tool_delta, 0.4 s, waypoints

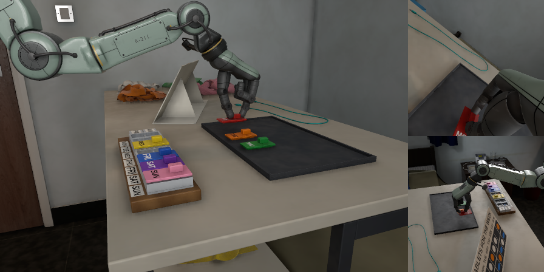R 84 168 780, -1 100 0, 95 1 32, 7, tips 19 38 148, 21 73 150, 8 54 76, -14 52 67. Base. Camera 230, -1 29 96, 100 3 0

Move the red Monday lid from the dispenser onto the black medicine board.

R500502505499500500493t502515496i502485495m500500500r500500500 B500500500
